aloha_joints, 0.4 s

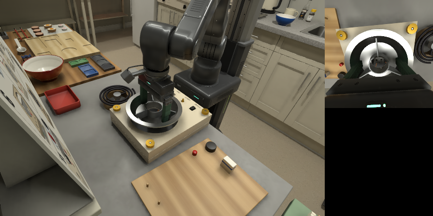R joints -26 34 82 0 63 26, 540 159 948, 0 0 -100, -2 -100 0, 98. Torso joints 415. Base. Camera 841 507 1345, -53 -55 -65, -76 65 8
[-0.447, 0.599, 1.436, 0.003, 1.105, 0.461, 0.89, 0.415, 0.000, 0.000, 0.000]

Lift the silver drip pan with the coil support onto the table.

[-0.372, 0.727, 1.157, 0.003, 1.258, 0.387, 1.00, 0.415, 0.000, 0.000, -0.001]
